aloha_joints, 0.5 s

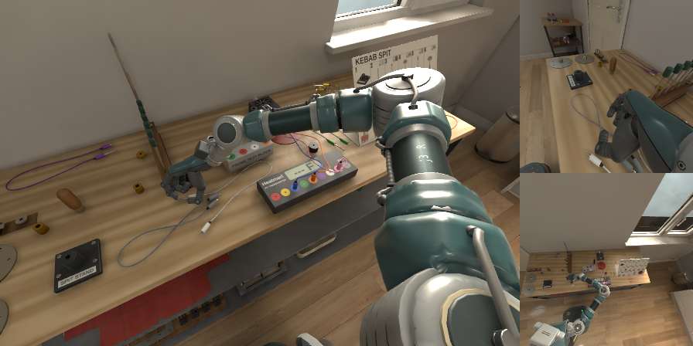R joints 91 51 -110 101 121 -32 -4, 501 -46 107, -34 38 -86, 75 66 -1, 15, tips 18 26 106, 17 68 108, 6 43 74, -10 40 66, -21 39 59. Torso joints 639. Base. Camera 120 -44 597, 56 -33 -76, -51 -86 0
[1.582, 0.890, -1.918, 1.766, 2.118, -0.564, -0.062, 0.16, 0.018, 0.026, 0.106, 0.017, 0.068, 0.108, 0.006, 0.043, 0.074, -0.010, 0.040, 0.066, -0.021, 0.039, 0.059, 0.639, 0.000, 0.000, 0.000]

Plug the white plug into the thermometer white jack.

[1.580, 0.889, -1.917, 1.763, 2.121, -0.566, -0.065, 0.16, 0.017, 0.026, 0.106, 0.017, 0.068, 0.108, 0.006, 0.044, 0.074, -0.010, 0.040, 0.065, -0.021, 0.039, 0.059, 0.639, -0.016, 0.035, -0.193]
